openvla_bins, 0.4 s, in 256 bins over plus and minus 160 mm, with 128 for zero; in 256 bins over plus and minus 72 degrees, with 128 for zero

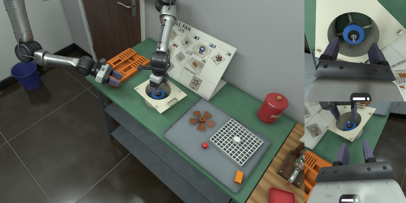R -172 -110 1139, 91 38 17, -20 76 -62, 38. L 32 -82 1168, -1 61 79, 50 -68 53, 79. Base. Camera 958, 0 -63 -77

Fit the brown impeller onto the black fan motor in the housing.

127 128 128 128 128 128 104 137 124 124 137 160 174 189 128 128 128
